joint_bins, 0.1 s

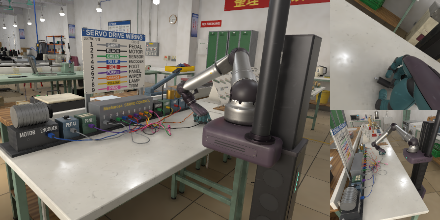R joints 60 68 53 88 116 -95 14, 402 -271 -5, 1 -17 -98, -100 -5 0, 15, tips 17 26 106, 18 68 108, 6 43 74, -10 40 66, -21 39 60. Torso joints 641. Base. Camera -268 855 403, 63 -74 -25, -75 -66 4

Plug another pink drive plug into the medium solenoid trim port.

128 128 128 128 128 128 128 35 128 130 128 128 126 128 128 128 128 128 128 128 128 128 128 128 128 128 128
